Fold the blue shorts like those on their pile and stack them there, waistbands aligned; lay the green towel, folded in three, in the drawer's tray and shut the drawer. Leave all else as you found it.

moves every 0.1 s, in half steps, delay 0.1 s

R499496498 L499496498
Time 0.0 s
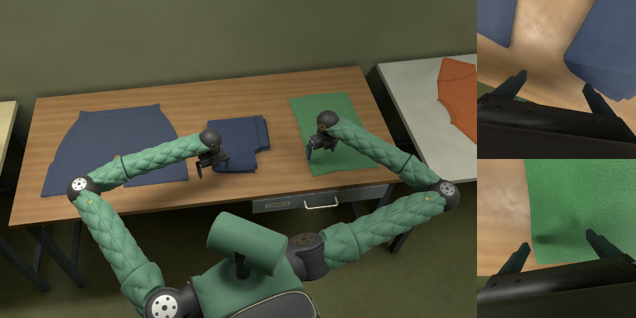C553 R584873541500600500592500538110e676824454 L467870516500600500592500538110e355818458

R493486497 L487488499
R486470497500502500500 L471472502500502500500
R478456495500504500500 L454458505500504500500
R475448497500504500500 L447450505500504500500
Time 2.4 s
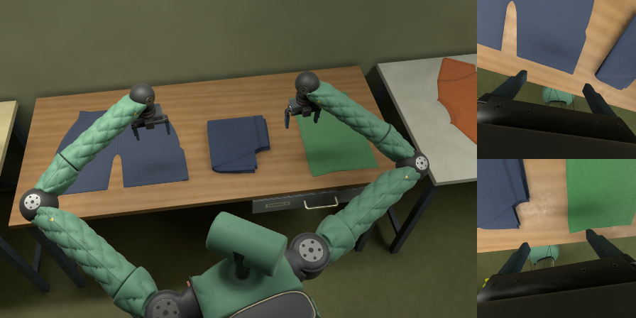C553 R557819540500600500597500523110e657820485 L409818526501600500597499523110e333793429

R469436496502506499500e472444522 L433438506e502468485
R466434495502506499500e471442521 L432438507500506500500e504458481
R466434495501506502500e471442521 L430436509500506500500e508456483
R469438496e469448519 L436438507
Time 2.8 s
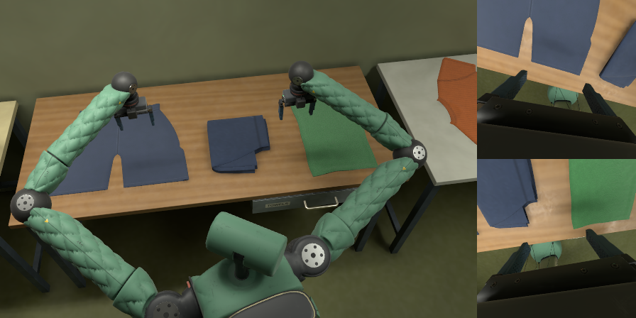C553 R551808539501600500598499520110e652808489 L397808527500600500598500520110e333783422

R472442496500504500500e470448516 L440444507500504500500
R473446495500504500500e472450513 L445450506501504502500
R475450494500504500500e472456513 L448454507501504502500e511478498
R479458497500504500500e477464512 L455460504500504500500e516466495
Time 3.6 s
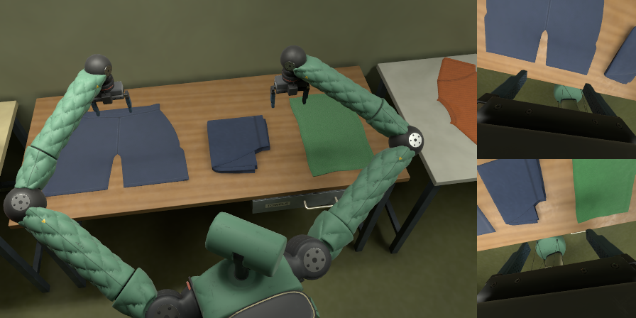C553 R542791539500600500599500515110e645792491 L378791530500600499599500515110e335773417

hold
hold
R497494495 L497496495
R497492492 L499494494
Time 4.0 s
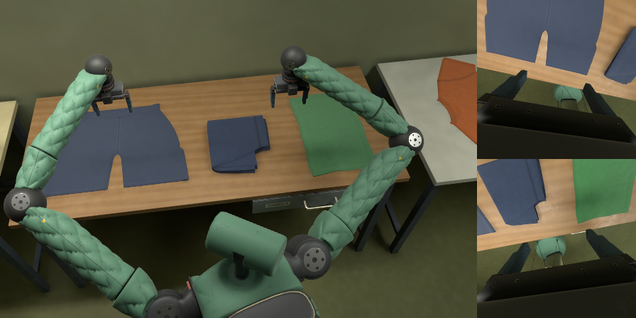C553 R542791539500600500599500515110e644792491 L378791530500600499599500515110e335773417

L499494494
hold
L498498497
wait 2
R498496497 B502501502
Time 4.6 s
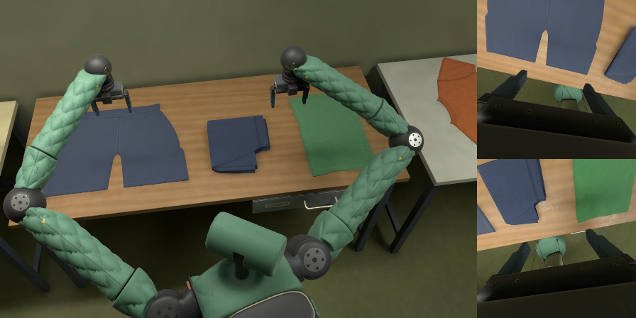C553 R542790538500600500599500515110e644792491 L378790530500600499599500515110e335772417

B507502507
B512503512
B517505517
B521507522
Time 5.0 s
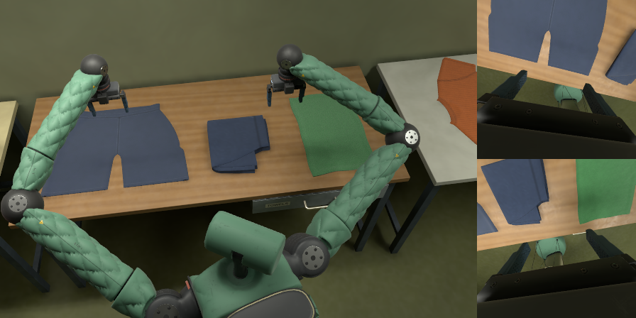C553 R537790541500600500599500517110e640792496 L373790529500600500599500516110e332773416

B526508526
B529509529
B533511533
B535512535
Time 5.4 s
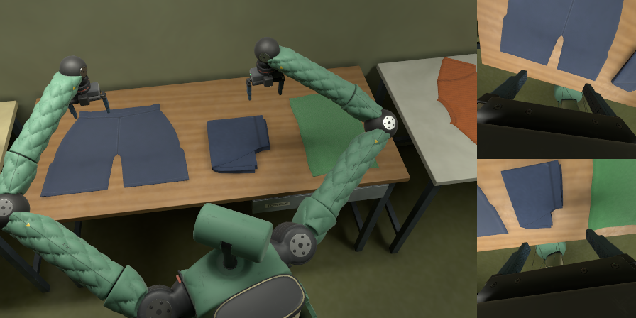C553 R517790551500600500597500524110e623792514 L354790528500600499597500524110e321773411

B537512537
B536512537
B536512538
B535511536
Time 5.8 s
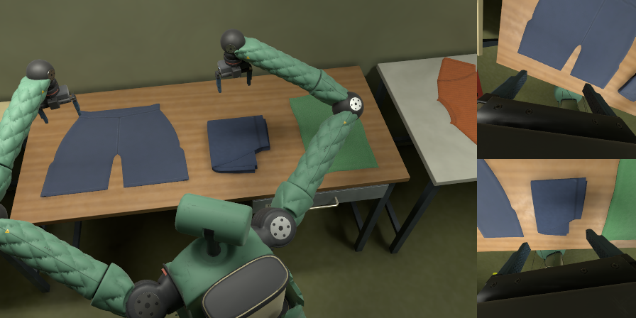C553 R487790563500600500594500534110e596792537 L327791523500600499594500533110e307773404

B534511534
B531510532
B528509528
B524508525
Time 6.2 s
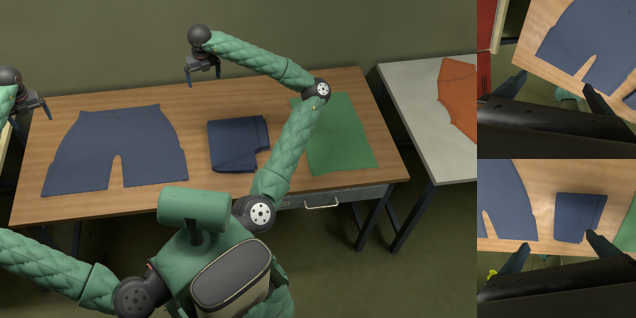C553 R457790572500600500590500543110e569792556 L302791516500600499591500543110e294772395

B519506520
B514504515
L504494495501500502500 B510503509
hold
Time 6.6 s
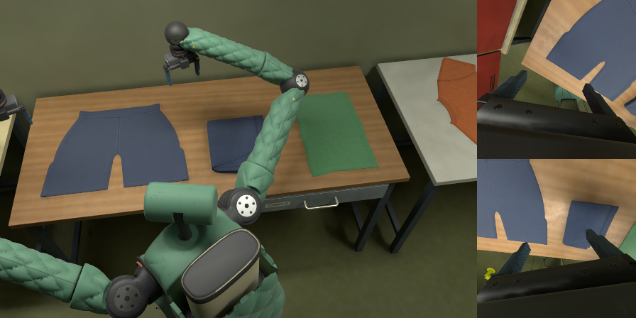C553 R439790575500600500588500548110e552792566 L288791510500600500588500548110e286772389

hold
hold
hold
hold
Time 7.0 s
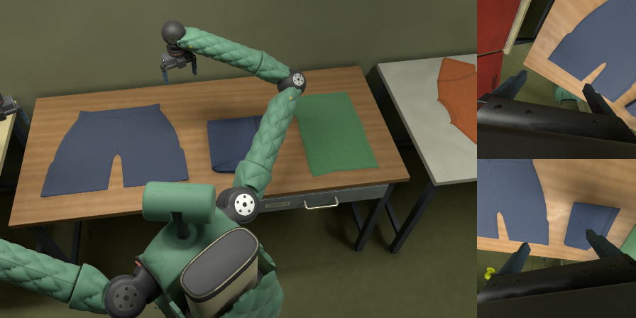C553 R437790575500600500587500549110e549792567 L286790510500600500587500549110e285772388

hold
hold
hold
hold
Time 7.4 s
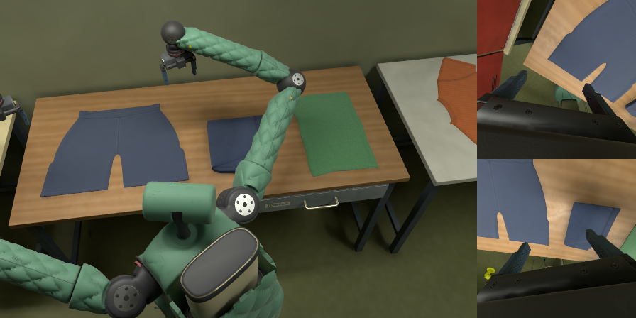C553 R437790576500600500587500549110e549792567 L286791510500600500587500549110e285772388

B498496503
B494485512
B490472522
B486464528
